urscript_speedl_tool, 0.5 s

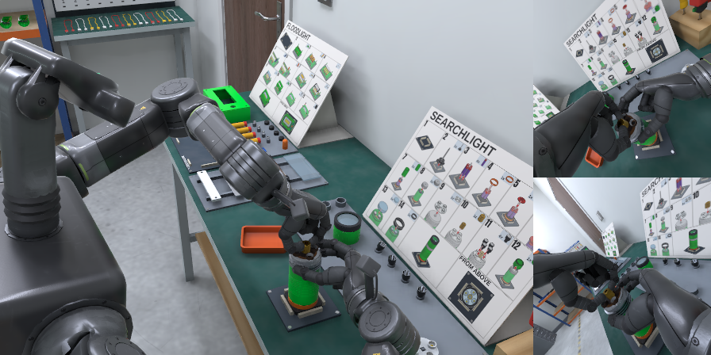R 74 619 708, -80 25 54, 55 -2 83, 49, tips 19 15 124, 28 79 125, 6 80 125, -10 43 56, -22 42 51. L 67 596 717, 1 100 -1, -82 0 -58, 4, tips 17 -33 106, 18 -60 108, 7 -45 63, -10 -43 56, -22 -41 51. Base. Camera 1533, 0 53 85, 100 0 0

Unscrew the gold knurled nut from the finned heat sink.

speedl(in_tool([0.000, -0.002, -0.001, 0.00, 0.00, 0.00]), a=5) # right
rq_move(164) # right
set_thumb([0.000, 0.000, 0.000]) # right
set_index([0.000, 0.000, 0.000]) # right
set_middle([0.000, 0.000, 0.000]) # right
set_ring([0.000, 0.000, 0.000]) # right
set_little([0.000, 0.000, 0.000]) # right
speedl(in_tool([0.000, 0.004, 0.000, 0.01, 0.01, -2.10]), a=5) # left
rq_move(254) # left
set_thumb([0.000, 0.000, 0.000]) # left
set_index([0.000, 0.000, 0.000]) # left
set_middle([0.000, 0.000, 0.000]) # left
set_ring([0.000, 0.000, 0.000]) # left
set_little([0.000, 0.000, 0.000]) # left
set_base([0.000, 0.000, 0.000])
